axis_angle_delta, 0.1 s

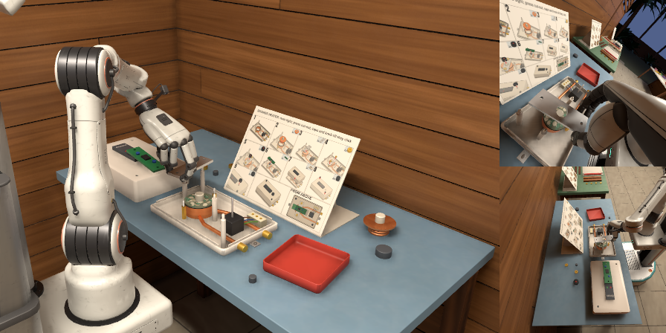R 436 201 152, 5 1 -100, 16 -99 0, 43, tips 22 34 176, 34 99 178, 9 99 177, -15 61 80, -31 60 72. Base. Camera -384 -929 787, 64 65 -41, 72 -70 2

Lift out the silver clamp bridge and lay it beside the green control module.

position: -0.1 1.5 0.2; rotation: 0.03 0.00 1.00 12.5; gripper: 2.9; thumb: 0.4 4.2 -1.4; index: -0.3 -2.2 -0.6; middle: -0.1 -2.3 -0.8; ring: 0.0 0.0 0.0; little: 0.1 0.0 0.0
base: 0.0 0.0 0.0
